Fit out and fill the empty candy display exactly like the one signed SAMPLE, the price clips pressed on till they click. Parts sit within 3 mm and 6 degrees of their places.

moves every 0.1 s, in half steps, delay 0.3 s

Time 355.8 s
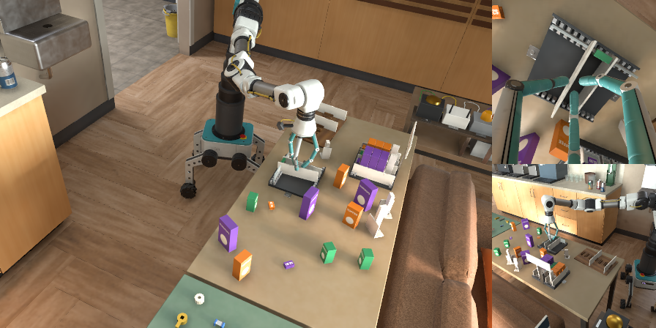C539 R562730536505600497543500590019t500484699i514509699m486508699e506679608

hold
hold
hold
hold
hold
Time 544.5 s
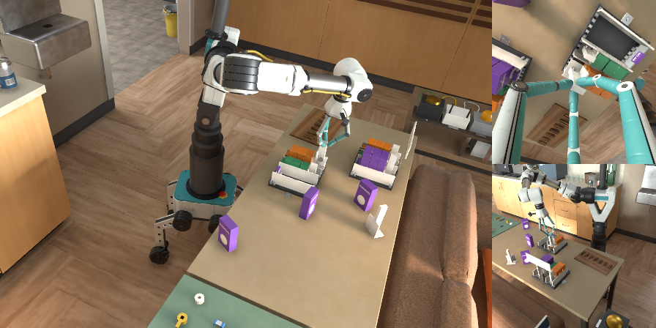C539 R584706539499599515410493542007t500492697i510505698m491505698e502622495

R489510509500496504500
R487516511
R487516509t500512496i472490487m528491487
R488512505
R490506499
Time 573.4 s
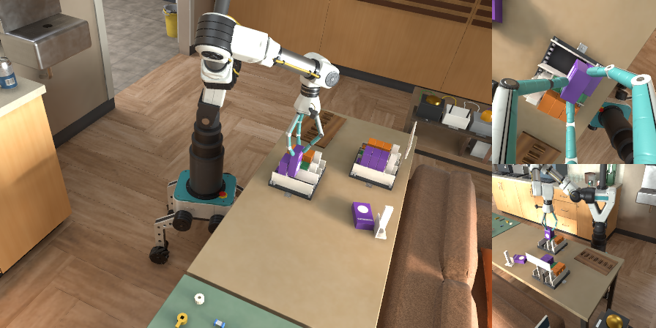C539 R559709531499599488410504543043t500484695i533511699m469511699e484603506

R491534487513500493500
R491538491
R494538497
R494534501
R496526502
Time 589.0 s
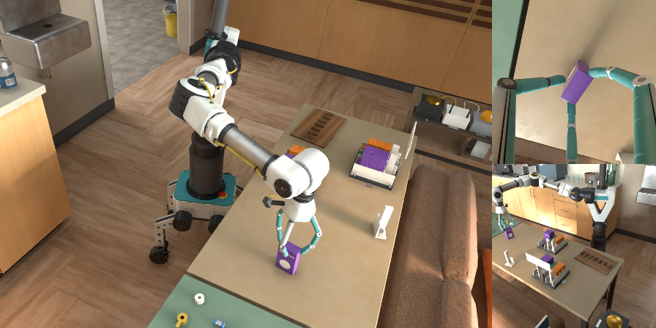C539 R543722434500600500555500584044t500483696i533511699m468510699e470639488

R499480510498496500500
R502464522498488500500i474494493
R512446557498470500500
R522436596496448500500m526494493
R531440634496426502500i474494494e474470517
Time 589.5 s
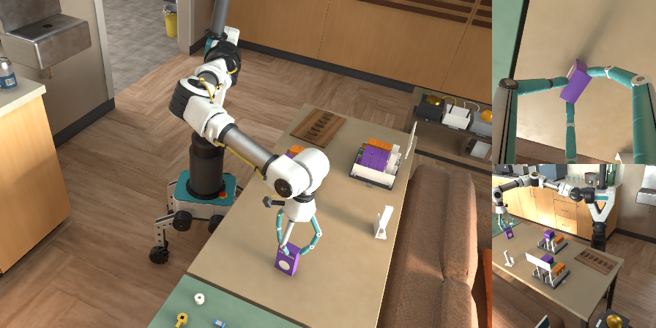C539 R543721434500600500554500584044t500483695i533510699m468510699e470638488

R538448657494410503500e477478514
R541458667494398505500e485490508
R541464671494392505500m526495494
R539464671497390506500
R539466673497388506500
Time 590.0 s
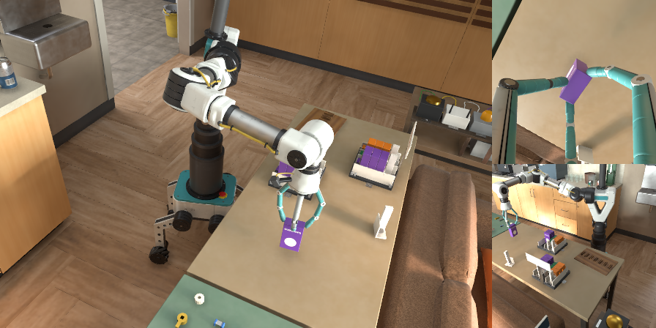C539 R548711454499600497516504599043t500483695i532510699m468510699e465632492

R539466673497390508500
R541466673497392508500
R541466669497400508500i474495494
R538468665497410508500e577496490
R538478661499430506500e581458508
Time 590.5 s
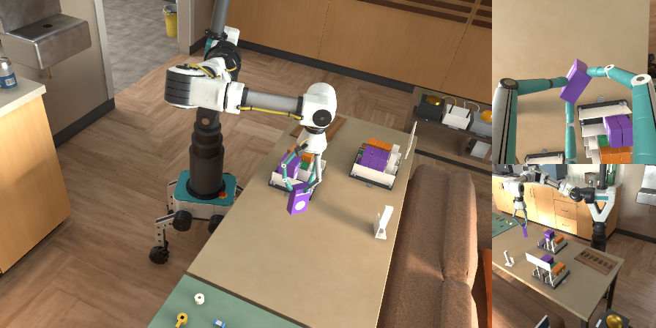C539 R556705487499600492445506584043t500483695i532510699m468510699e469632490

R538490657498452504500
R531510628500472502500
R521526588m527495494
R511526547
hold
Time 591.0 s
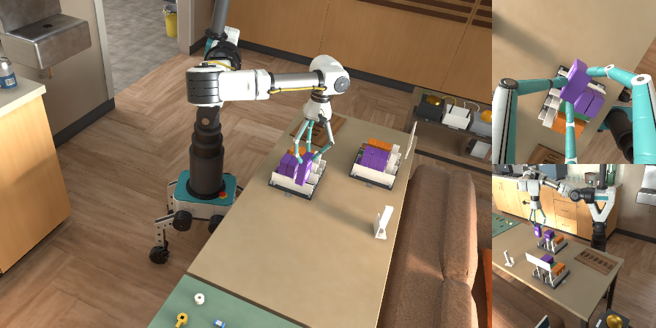C539 R564701517498599488411504546043t500483695i532511699m468510699e485624492

hold
Ri473495494
hold
hold
R497504508500498502500m527496493
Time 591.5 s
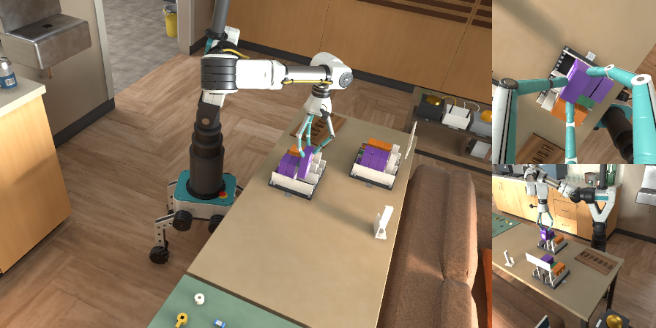C539 R566705525499599489409503542043t500483695i532511699m468510699e488622493

R495510513500496504500
R493514513
R493514511498498504500
R497508510t500502500
R499504512
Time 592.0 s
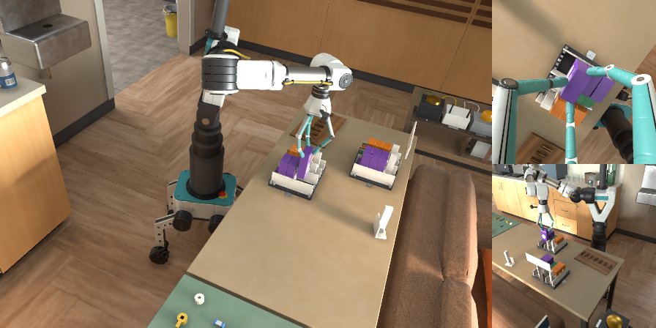C539 R566707526497599489409502541043t500483695i532511699m468510699e489622493

R501502512
hold
R498502502502500498500
R498504498504500498500
R493510493508500495500
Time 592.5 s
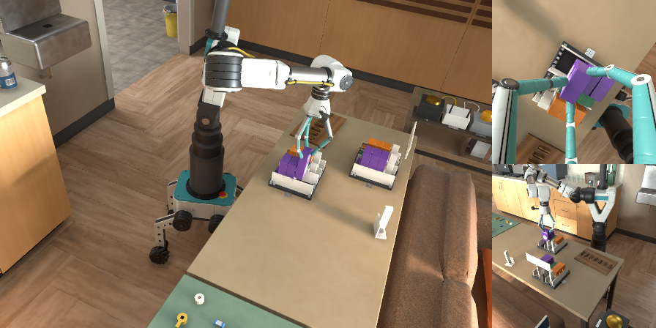C539 R565708528496599489409501541043t500483696i532511699m468510699e491620494

R491518487512500495500
R488526485513500493500
R488534485514500495500
R491538491
R494538499504500498500
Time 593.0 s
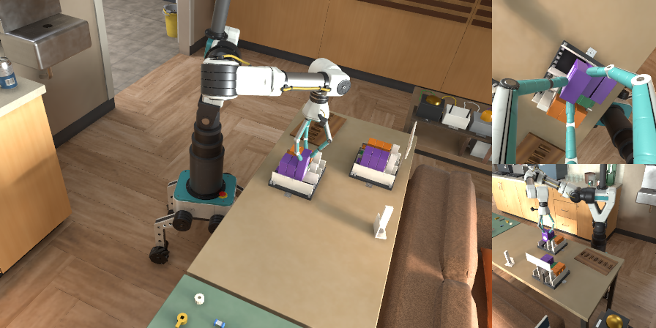C539 R565711526499600494409502541044t500483696i532511699m468510699e487628490

R496534502i472496493
R496526504
R496518502
Rt500501500i480495496m520495496
Ri493499499m507499499
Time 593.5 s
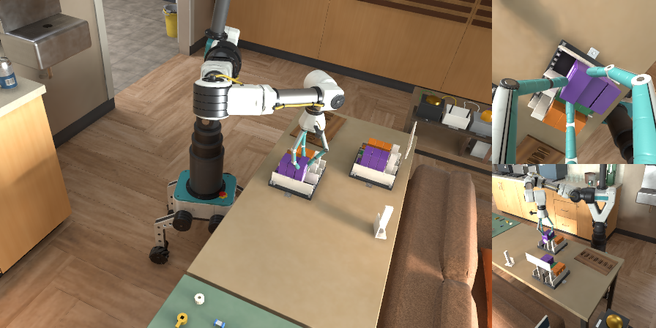C539 R564718525501600498409502541043t500483696i532511699m468510699e484637487

Rt500499500i501500500m500501500
Rt500499500i501501500m499501500
Rt500498500i501501500m499501500
Rt500497500i501501500m498501500
Rt500491501i503504500m496504500
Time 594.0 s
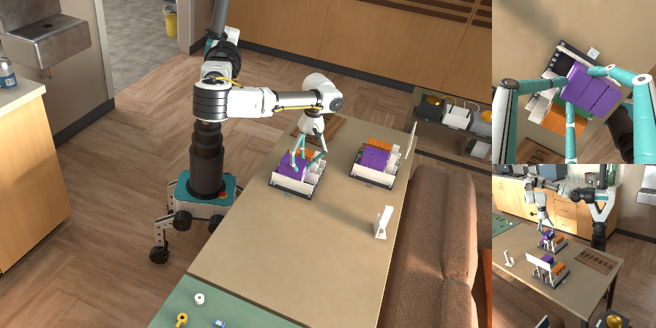C539 R563720525501600498409502541046t500483696i535512699m467511699e484638487

Rt500481502i508510500m493509500
Rt500480503i506510501m494509501
Rt500486502i502506500m498506500
Rt500494501i498501500m502502500
Rt500497501i497499500
Ri497499500
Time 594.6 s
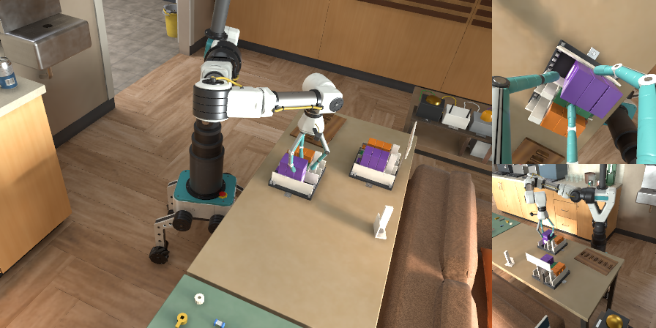C539 R563720525501600498409502541076t500461699i542522700m459520699e484638487

Rt500499500
Ri499500500
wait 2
R504480500
R511464493
R539452470502496500500
R571450447502492500500t500503500i498499500m502499500
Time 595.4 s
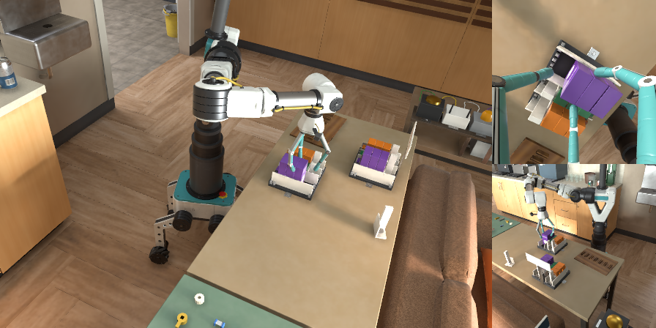C539 R564720525501600498409502541075t500456699i538522699m462522699e484638487

R601460420502490500500t500508500i493496500m507496500
R619470406500488500500t500512500i490494500m510495500
R629478399500486500500t500512500i490494500m510495500
R632482396500484500500t500512500i490494500m510495500
R634484394500482498500t500501500i495497500m505497500
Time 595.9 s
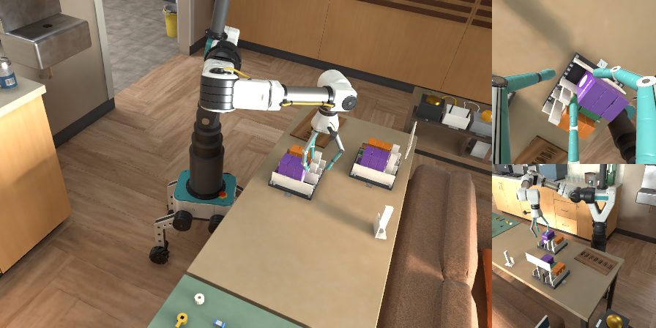C539 R577712514500600499407501537060t500464699i532518699m468518699e491630490

R634486394500482498500t500505499i493496499m507496499
R634486394500482498500t500502500i498499500m501499500
R634486394500484498500t500504500i497498500m504498500
R630490397500484498500t500502500i496498500m504498500
R621498404500486498500t500510497i486492496m514492496
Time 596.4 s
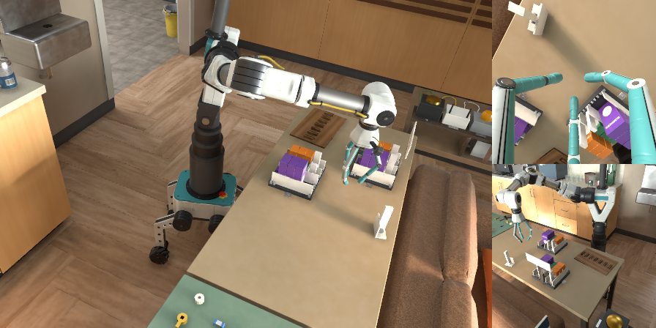C539 R603709494499600500404499527036t500475699i521512699m479512699e514624497

R593512428500490496500t500501500i499500500m501499500
R560524454i504502501m496502501
R530522477
Rt500499501i503502501
hold
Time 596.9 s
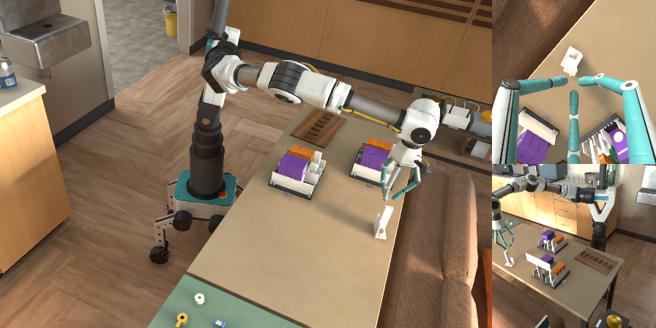C539 R624710477499600501402499519027t500479699i517509699m483510698e539632505

hold
hold
hold
hold
hold
R494496503
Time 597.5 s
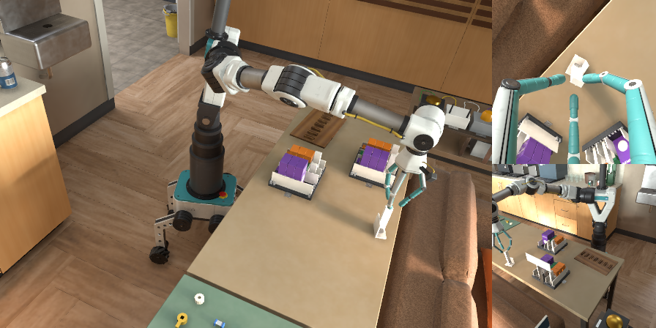C539 R626712475500600500402500518032t500478700i519511699m481511699e541633506

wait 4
R496512504500498500500
R496526504
R494536505498498500500
R496534502
R496522502
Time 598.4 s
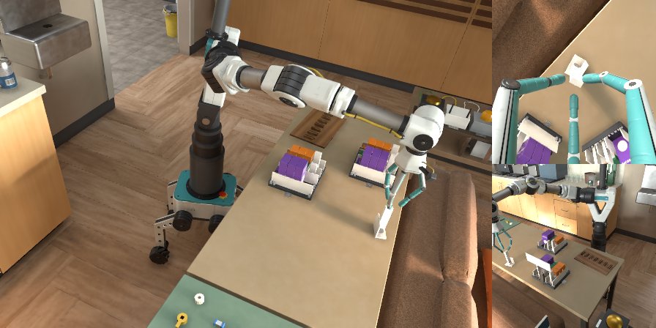C539 R626713475500600500402500518032t500478700i519511699m481511699e540634505

hold
hold
hold
hold
Rt500503500i498499500m501499501
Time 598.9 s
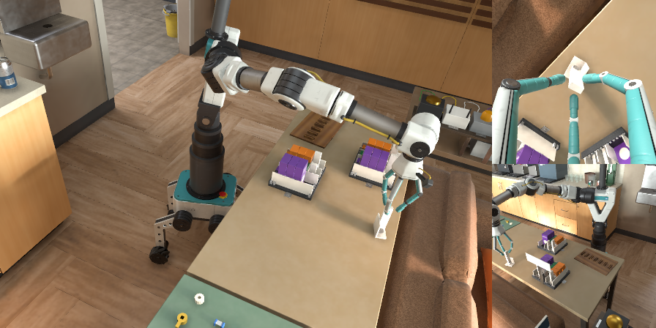C539 R626718475500600500402500517032t500478700i519511699m481511699e540635505

Rt500509500i493496500m506496501
Rt500512500i490494500m510494500
Rt500502499i498499499m503499499
Rt500507498i491495497m509495497
Rt500514495i483490493m518490493
Rt500522492i474485489m526485489
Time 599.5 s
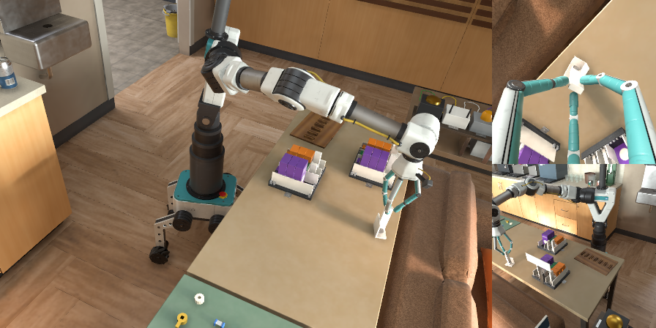C539 R626719475500600500402500517014t500488700i512507700m488507700e540635505

Ri475486489m525486489
R496494504m525487488
R495484507t500516494i475488489
R487468513
R467450531500504502500e471476491
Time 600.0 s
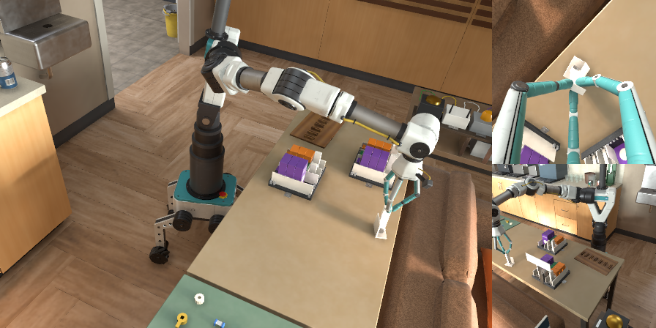C539 R626719475500600500402500517006t500492697i509504698m490505698e540635505

R443436554498508504500e442458484
R417436577499512506500i474489488m526488488
R401440592497516506500
R391450601497518506500
R388456606495518509500
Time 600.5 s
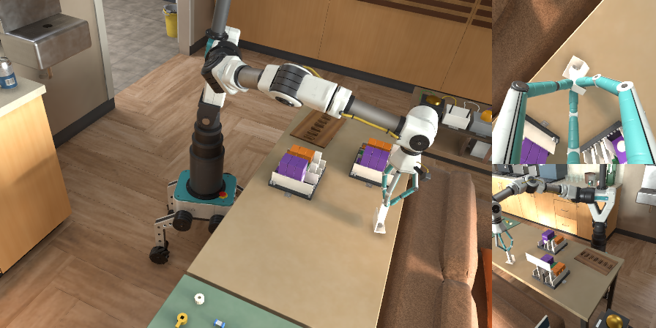C539 R621712479499600499402499520006t500493697i509504698m490505698e532628503

R386458608495518509500
R386460610495518511500
R386460610497518508500
R386464608497518508500t500514495i473489488m527489488
R390476603497516508500
